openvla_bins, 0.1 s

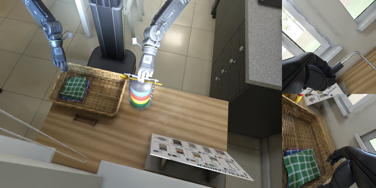R -424 -154 1041, -20 55 81, 37 81 -45, 56, tips 12 5 104, 20 73 105, 5 74 105, -8 34 55, -18 33 50. L 1 -66 849, -12 73 67, 18 -65 74, 0, tips 13 -35 104, 19 -44 104, 5 -42 104, -9 -36 47, -18 -35 43. Base. Camera 1069, 4 -42 -91

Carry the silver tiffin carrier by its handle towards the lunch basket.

128 128 128 128 128 128 178 128 128 128 128 128 128 128 128 128 128 128 128 128 128 128 129 124 128 124 127 128 0 128 128 128 128 128 128 128 128 128 128 128 128 128 128 128 128 128 128
